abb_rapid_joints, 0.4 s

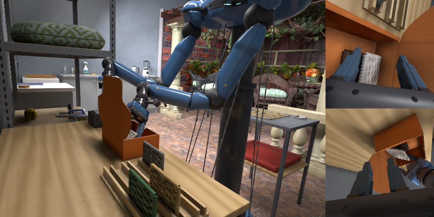R joints 19 22 96 45 -111 -71, 566 -228 180, 20 62 -75, -95 31 0, 30. L joints -38 16 84 -47 -93 -43, 551 54 86, 50 53 -69, 79 6 61, 68. Torso joints 693. Base. Camera 837 770 346, -50 -84 -20, -86 50 5
T_ROB_R: MoveAbsJ [18.9,21.6,96.1,44.7,-111.1,-71.2], vmax, fine, tool0;
T_ROB_R: g_MoveTo 29.7;
T_ROB_L: MoveAbsJ [-37.9,16.4,83.8,-46.6,-93.3,-43.5], vmax, fine, tool0;
T_ROB_L: g_MoveTo 68.0;
Set_torso [693.2];
Set_base [0.0,0.0,0.0];

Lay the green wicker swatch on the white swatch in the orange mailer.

T_ROB_R: MoveAbsJ [18.9,21.5,96.2,44.7,-111.1,-71.2], vmax, fine, tool0;
T_ROB_L: MoveAbsJ [-36.2,19.1,85.0,-39.7,-103.4,-53.0], vmax, fine, tool0;
Set_base [0.1,0.0,0.0];
